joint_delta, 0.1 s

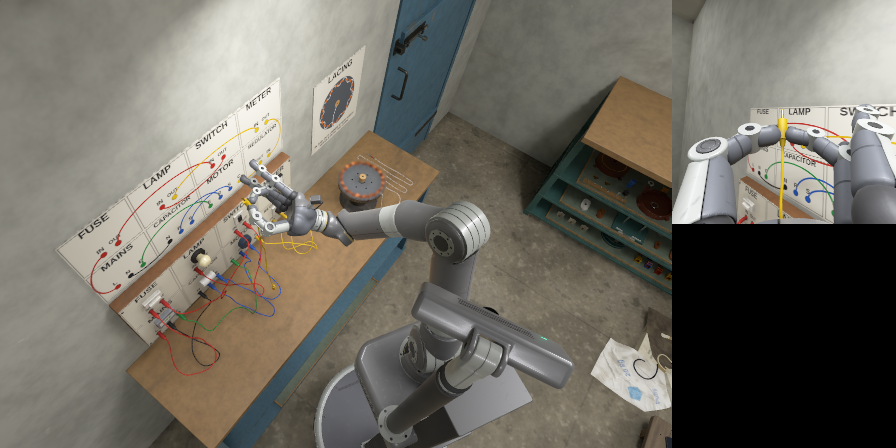R joints 14 14 31 132 -17 -107 148, 511 338 1468, 29 85 44, 94 -33 0, 5, tips 0 -16 159, 30 101 174, 0 12 161, -30 94 177. Torso joints 886. Base. Camera -119 443 2381, 47 -26 -85, -38 -92 7

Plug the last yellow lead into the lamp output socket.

R506476504495502512519495t500509494i500506496m500486492r500500500
